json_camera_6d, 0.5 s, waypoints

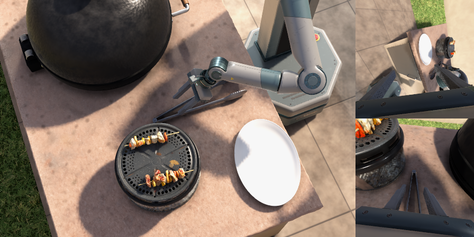R 6 -59 2154, -56 48 67, -30 -88 38, 58. L 806 -28 1855, -66 36 66, -73 -13 -67, 128. Camera 2080, -5 -35 -94
{"right": {"position": [0.006, -0.059, 2.154], "rotation": [-0.773, -0.008, -0.635, -0.300, -0.877, 0.376], "gripper": 0.058}, "left": {"position": [0.806, -0.028, 1.855], "rotation": [0.159, 0.924, -0.348, -0.733, -0.126, -0.669], "gripper": 0.128}}

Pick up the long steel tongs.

{"right": {"position": [-0.003, -0.049, 2.166], "rotation": [-0.717, 0.061, -0.695, -0.400, -0.852, 0.338], "gripper": 0.058}, "left": {"position": [0.807, -0.028, 1.855], "rotation": [0.159, 0.924, -0.348, -0.733, -0.126, -0.669], "gripper": 0.128}}
